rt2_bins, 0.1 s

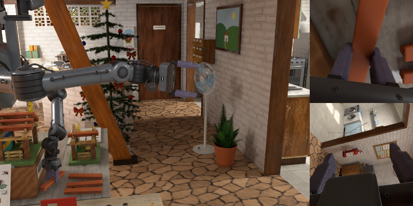R 753 -559 1498, 87 -49 -10, 3 -14 99, 94. L 201 148 846, 0 -1 -100, 85 -52 0, 33. Base. Camera 347 -1550 1692, 25 94 -25, 97 -26 -1

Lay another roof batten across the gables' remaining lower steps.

0 128 128 128 128 128 128 0 140 127 138 128 128 128 255 128 128 128
